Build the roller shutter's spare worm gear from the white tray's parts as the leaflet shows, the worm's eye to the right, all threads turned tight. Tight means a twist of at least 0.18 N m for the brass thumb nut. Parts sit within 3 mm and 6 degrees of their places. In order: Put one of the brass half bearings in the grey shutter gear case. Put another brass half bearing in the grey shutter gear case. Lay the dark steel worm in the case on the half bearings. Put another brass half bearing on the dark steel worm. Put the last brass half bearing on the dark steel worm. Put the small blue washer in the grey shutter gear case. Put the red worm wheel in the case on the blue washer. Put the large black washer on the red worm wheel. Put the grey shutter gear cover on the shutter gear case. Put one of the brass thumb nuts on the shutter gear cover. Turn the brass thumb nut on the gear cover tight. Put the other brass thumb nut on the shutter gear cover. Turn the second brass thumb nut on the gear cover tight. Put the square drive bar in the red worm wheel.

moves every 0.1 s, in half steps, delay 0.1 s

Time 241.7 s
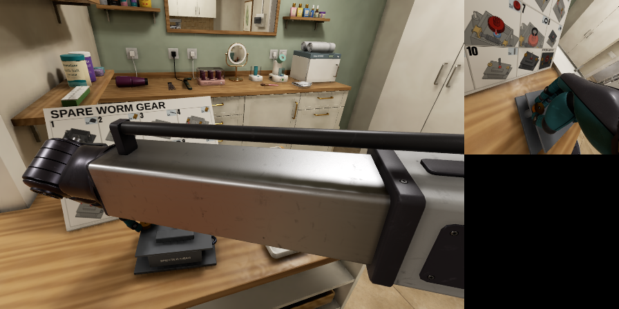C530 R451595344499600500573501568017t515529622i524561623m506562622r492529564l483531557e461543313

R502498501498542499500
hold
Rt500509498i499495499m500496499
Rt501511497i499494499m499495499
Rt500506498i499497499m500497499r500500499
R502498501500498500500t500501500i500499500m500500499r500500499
R502498501500486500500t500499500i500501500r500501500
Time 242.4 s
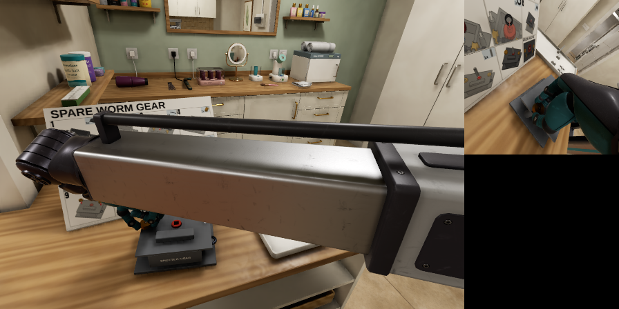C530 R451595344500600500589500545018t514529622i524561623m506562623r492529564l483531556e452543320

R502498501500466500500m500501500r499500500
R502498501500442500500t500499500i499501500m500501500r499500500
R502498501500414500500t500499500i499501500m500501500r500500499
R501498503500396500500t500495500i500504500m501505500r500500499
R501498503501390503500t500492500i500512500m500509500r500500503l500500502
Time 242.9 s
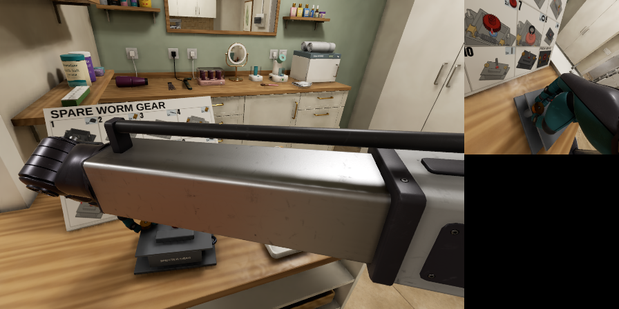C530 R451595343500600499563500578022t514527622i524564623m506564623r492529564l483531557e461543313

R502498501501390503500t500494500r500499506l500500505
R502498501501390503500t501498500i500507500r500501509l500500508
R504498502501390503500i500501500r500502507l500501510
R504500502501390503500r500501505
R504498502501390503500r500501503
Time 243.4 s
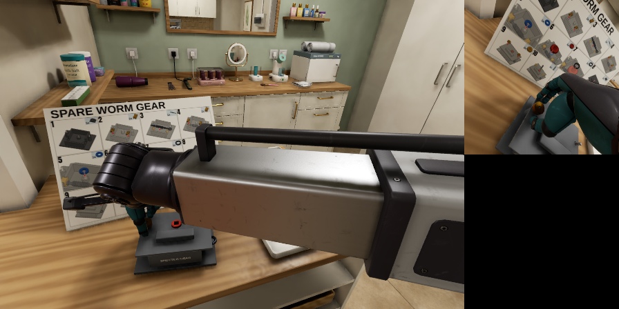C530 R451595343501600499466501594038t515521622i524574623m506573623r492529573l482531564e487542311

R503498504499392502500r499501503l500501502
R502498505498396504500l500501502
R502498505498396504500
R503498504498396504500
R501498503498392504500l500500501
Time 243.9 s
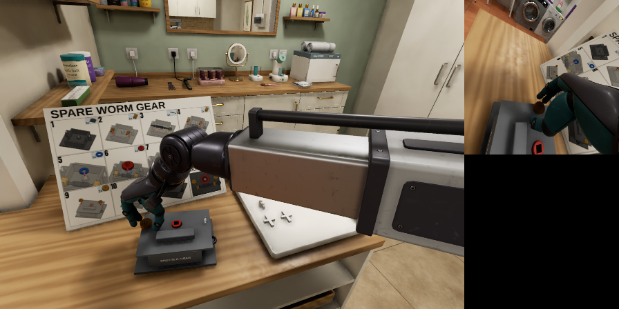C530 R451596343502600500403501522037t515522622i524574623m506573623r491531577l482533569e500542329

R500498504497390501500
R500498504497390501500
R501498503496390500500t500502500i500498500m500498500l501500501
R503498504496390500500t500505499i500496500
R503500504498390499500t499500500i500498500m500501500
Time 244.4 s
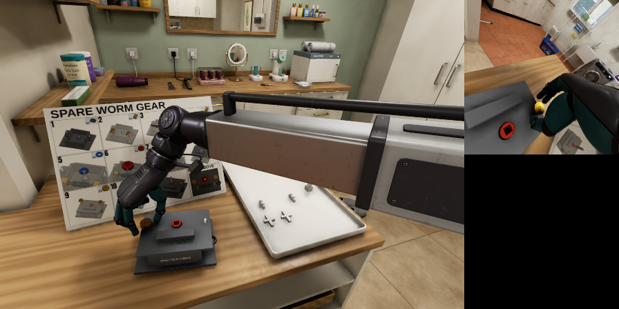C530 R451595343500600501430501429036t515522622i524573623m506573623r491531578l482532570e489542351

R501500503498388499500t499502500i500496500m500498500l500500501
R501498503496402498500t500503500i500494500m500496500
R501496503497446496500t500504500i500493500
R501498503499482497500t500504500i500493499m500496500
Rt500504500i500493499m500496500
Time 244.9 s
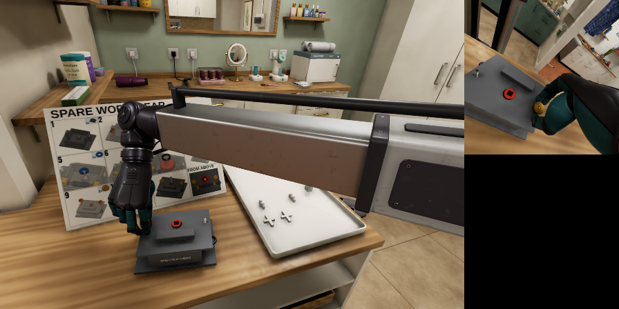C530 R451595343500600500507500400026t515526622i524566623m506569623r491531578l481532570e467543357

Rt500499500m500496500
R502498501500502500500i500501500m500496500
R504498502500506500500m500496500
R503498504500514500500m500496500
R501500503500532500500m500498500
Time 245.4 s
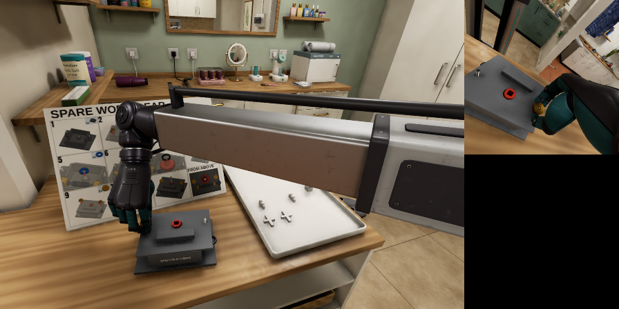C530 R451595343500600500507500400022t515526622i524563623m506563623r491531578l481532570e467543357

R502500501500562500500t500506499i499498500m500498499l501500500
R504498502499590502500t501510498i499496500m500496498r501499496l501500497
R503498504499602502500t501514496i499494499m500494497l502499496
R503498504501604503500t502512497r500499496
R504498502502602501500t502512496i499492498m499492497r500499496l502500496
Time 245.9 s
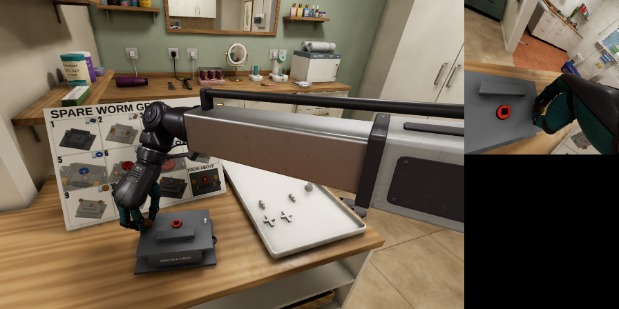C530 R451595343501600500447500415019t514529621i524563623m506563623r492531576l482532568e483543355

R504498502502602501500t502511497m499493498r500499496l501500496
R504498502501602503500t503511497r500499496
R504498502501604503500r500499496l501499496
R504498502502604501500r500499496l501500496
R502498501502602501500
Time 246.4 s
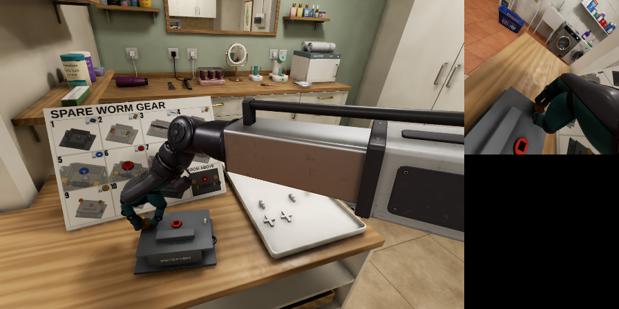C530 R451595343501600499400501494017t514530621i524563623m506562623r492529571l483531562e500542337

R503498499502602501500i498491498r500499496l500500497
R503496499502602501500
R503498499503602499500r500500496
R502498501503602499500
R502498501503602499500
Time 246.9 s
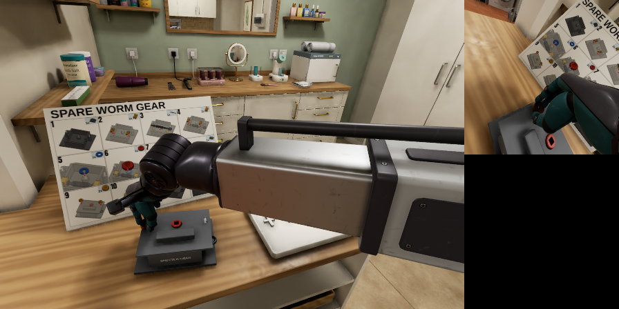C530 R451596344500600498431502572017t515530622i524564623m506562623r492528566l483531557e495542316

R502498501503604499500
R502498501503604499500
R502498501501604498500
R502498501499604497500
R501498503499602497500
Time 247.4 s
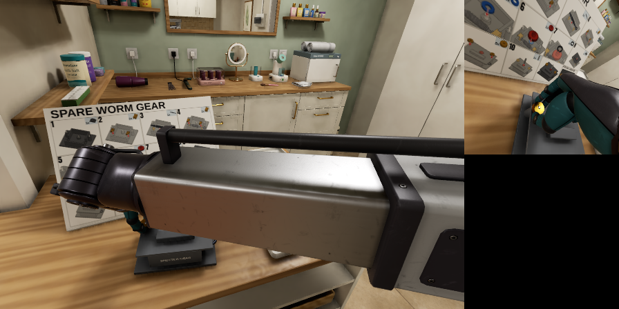C530 R451596344498600499529501596017t515530622i524563623m506561623r492528565l483531557e472542309

R501498503499602497500
R502498501499590497500
R502498501499554497500
hold
hold
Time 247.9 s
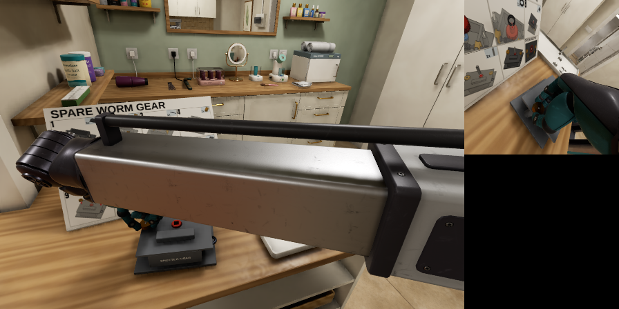C530 R451595343499600500589501546017t514529622i524563623m506561623r492528565l483531557e453543319

Ri499493498m500496498
R501498503500494500500t501505498i500497499m500498499
R501498503500476500500t500499500i500501500m500501500r500500501
R501498503500454500500r500501500
R501498503500426500500t500499500m500501500r500500499
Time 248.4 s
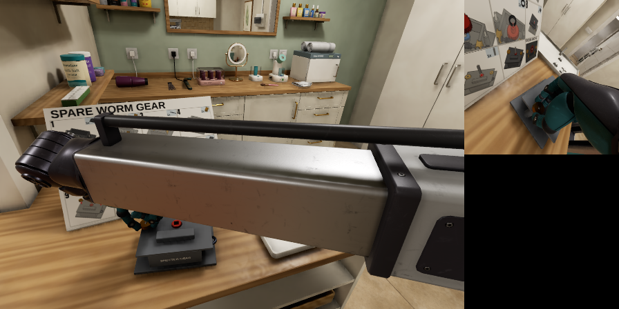C530 R451595343500600500585500552019t515529622i524564623m506562623r492528565l483531557e454543318

R502498501500402500500t500499500i500501500r500500499
R502498501500392500500t500498500i500502500m500501500
R502498501501390503500t500494500i500506500m500506500r500500502l500500502
R502498501501390503500t500492500i500508500m500511500r500500505
R504498502501390503500t500495500i500507500m501509500r499502509l499501507
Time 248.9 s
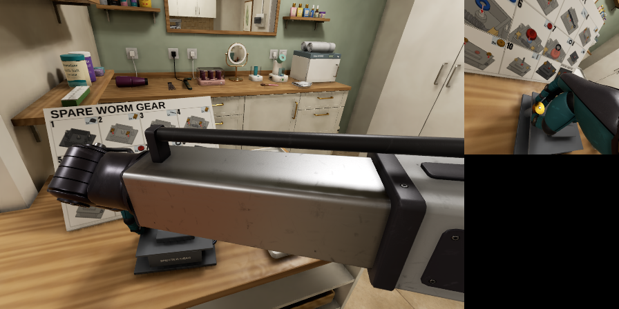C530 R451595344501600499515501599025t515526622i524566623m506565623r492528566l483531557e474542309

R504500502499390502500t500499500l500500508
R504500502499392502500r499502507l499501509
R504498502500394504500l500501507
R504498502498396504500r500501503l500501503
R503498504498396504500l500501502
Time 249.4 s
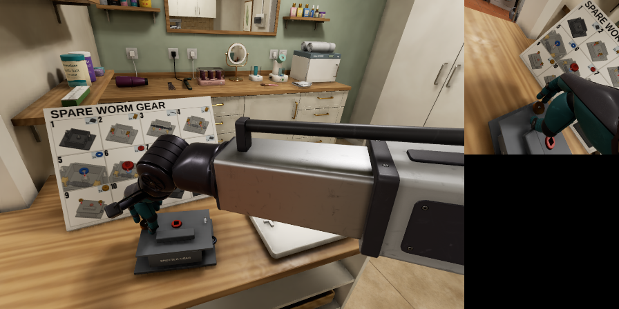C530 R451596343501600500423501564037t515521622i524573623m507574623r491530577l482531568e497542318

R500498504496396503500l500501502
R501498503497394501500
R501498503497392501500
R502498501495390502500
R502500501496390500500t500501500i500499500m500498500
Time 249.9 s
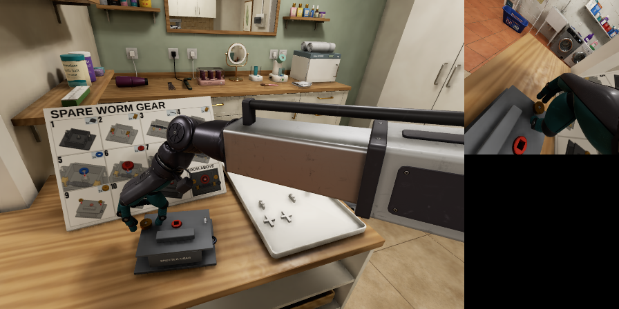C530 R451595343501600502404501471037t515522622i524573623m507574623r491531579l482532570e497542341

R501500503496390500500t501503500r500500499
R501498503496390498500t501508499i500496500m500495499r500499497l500500499
R502498501496390498500t500502500i500498500m500497500r500500499l500500501
R502498501497392496500t500503500i500495500m500495500
R501498503497426496500t500503500i500495500m500495500
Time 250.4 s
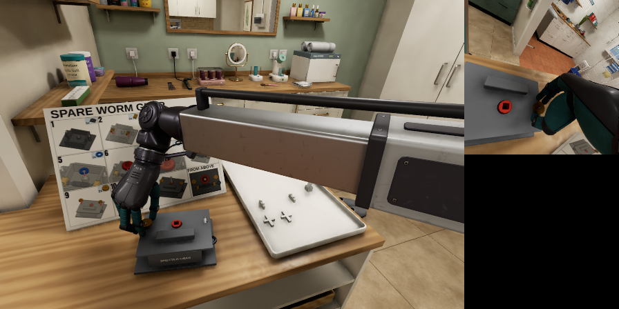C530 R451596343499600501476501403028t515527621i524570623m507570623r491531578l482532569e476543357

Rm500495500
Rt500504500i500495500m500495500
R504498502498500499500t500499500i500495500m500495500
R502498501i500495499m500499500
R502498501500504500500i500495499
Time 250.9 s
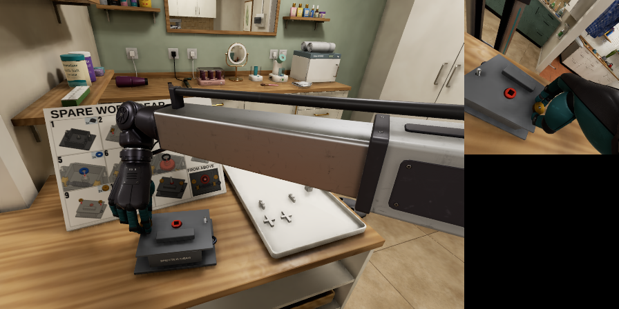C530 R451595343500600500508500400021t515528622i524564623m507564623r491531578l482532570e467543358

R501498503500512500500t500505499i500499500m500497499
R503498504500520500500t501512497i499495499m499493497r500499496l501500498
R503498504500550500500t501512497l501499496
R501498503500584500500t501511496i498493498m499492497r500499496l502499496
R502498501500602500500t502513496i498492498m500492497r500499496l502499496
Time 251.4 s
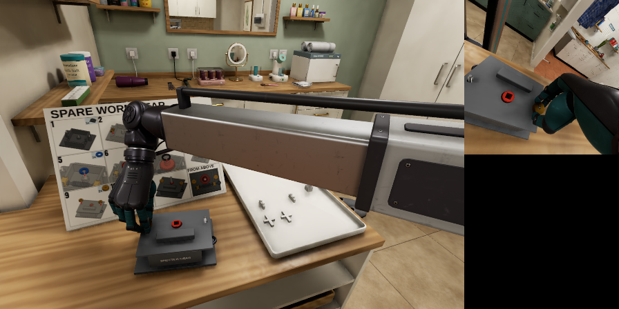C530 R451595343500600500488500401018t515530621i524562623m506563623r491531576l482532568e472543358

R504498502499606502500t502515495i498491498m500491497r500499496l502500496
R504498502501608503500t502518494i498490497r500499496l501499496
R504498502502608501500t503520493i498488497m500490496r500499496l501499496
R504498502502606501500t503520492m500489495r500499496l500499496
R504498502501606503500r500499496
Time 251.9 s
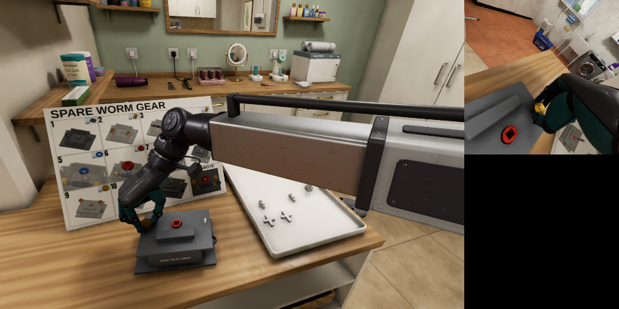C530 R451595343501600500411501454017t514530621i524562623m506562623r492529571l484530562e494542346

R504498502501604503500r500499496
R504498502502602501500r500500496l500501499
R502496501503602499500
R502496501503602499500
R503498499502602501500r500500497l501500499
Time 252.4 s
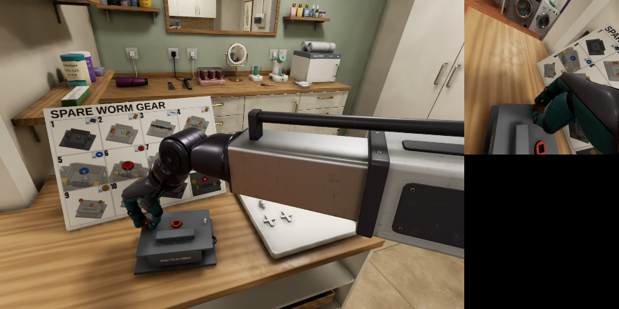C530 R451596344501600499412501548016t515530621i524561623m506562623r492529567l483531558e499542323

R502498501502604501500
R504496502503608499500
R504496502504608497500
R502496501504580497500
R502496501501536498500
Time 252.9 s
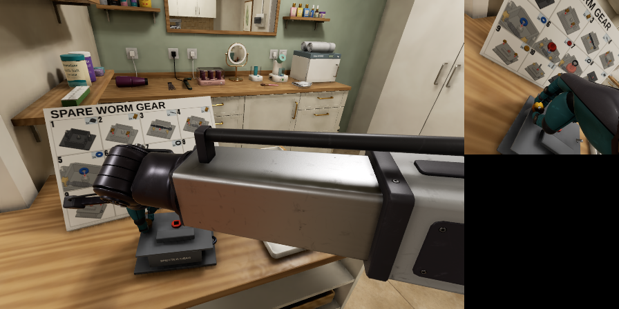C530 R451596344499600499491501600016t515530621i524561623m506562622r492528565l484531556e482542309

hold
hold
R504496502500546500500
R504498502500592500500
R502498501499608497500t504517494i497491497m499491496r500500498
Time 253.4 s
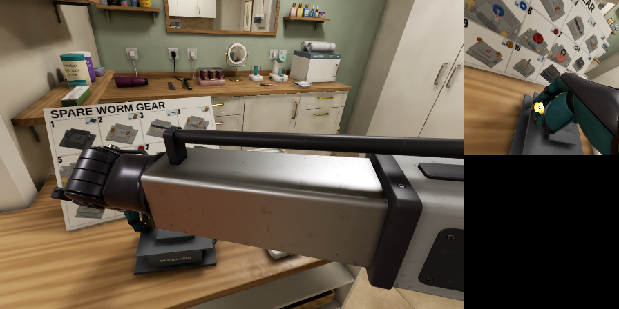C530 R451596344499600500520501598016t514530621i524561623m506562623r492528565l484531556e474543309

R503496499499602497500t506514496i498493498m499493497
R504496500501564498500t508514496
Rt510516495i498490497m500492497
Rt511519494i498489497m500491497
R500498504497500501500t511521492i497487496m500490496
